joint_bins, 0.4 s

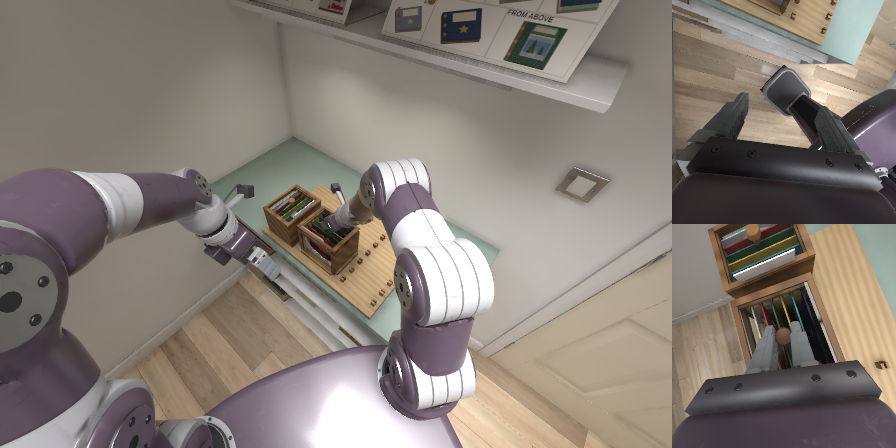R joints 8 23 54 74 104 19 53, 567 -189 1012, 56 24 -79, 35 -94 -4, 22. L joints -17 9 0 120 20 50 131, 355 36 1211, -3 -27 -96, -80 -58 19, 94. Torso joints 839. Base. Camera 15 -25 1710, 60 -21 -77, -33 -95 0

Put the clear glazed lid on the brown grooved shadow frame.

128 135 126 124 127 128 129 0 128 128 128 128 128 128 128 255 128 128 128 128
